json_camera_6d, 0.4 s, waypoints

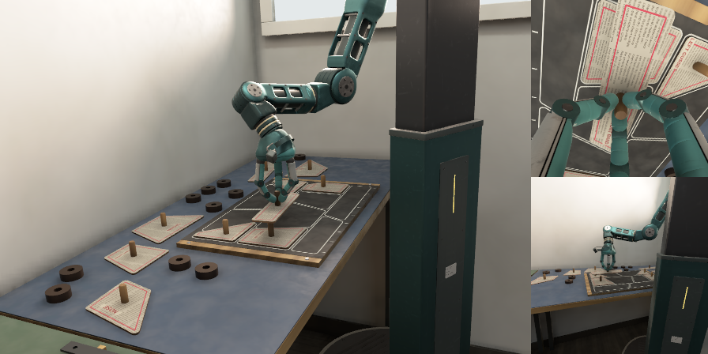R 30 45 1181, 6 96 27, -81 -12 58, 8, tips 0 -11 151, 11 7 152, -11 6 151. Base. Camera 1287, -6 -96 -27
{"arm": {"position": [0.030, 0.045, 1.181], "rotation": [-0.590, 0.254, -0.766, -0.805, -0.119, 0.581], "gripper": 0.008, "thumb": [0.000, -0.011, 0.151], "index": [0.011, 0.007, 0.152], "middle": [-0.011, 0.006, 0.151]}, "base": [0.000, 0.000, 0.000]}

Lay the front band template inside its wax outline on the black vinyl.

{"arm": {"position": [0.116, 0.082, 1.155], "rotation": [-0.643, 0.251, -0.724, -0.763, -0.121, 0.636], "gripper": 0.007, "thumb": [0.000, 0.008, 0.141], "index": [-0.013, -0.007, 0.134], "middle": [0.011, -0.006, 0.136]}, "base": [0.000, 0.000, 0.000]}
